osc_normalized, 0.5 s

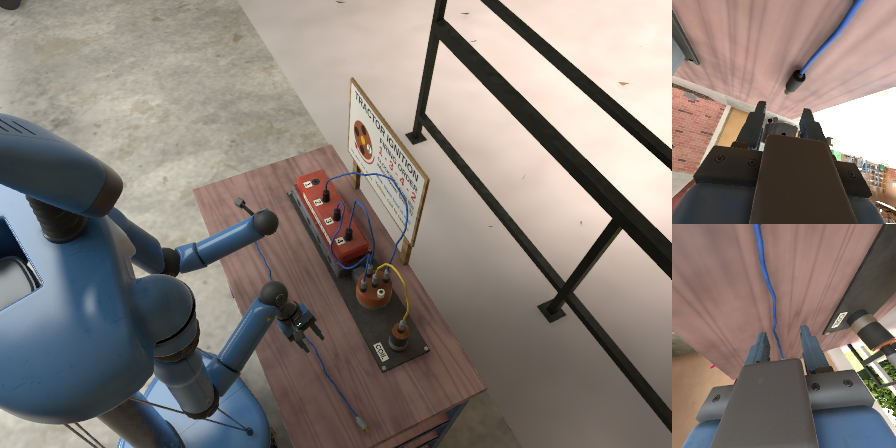R 403 -244 881, 20 -44 -87, 97 -3 24, 45. L 511 220 890, 11 65 -75, -99 1 -13, 50. Base. Camera 41 -757 2319, 39 45 -81, 77 -64 1

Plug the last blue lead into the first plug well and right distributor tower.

[-0.092, -0.746, 0.016, -0.272, 0.141, -0.042, 0.04, -0.050, 0.005, -0.140, 0.252, 0.166, -0.185, -0.06, 0.000, 0.000, 0.000]
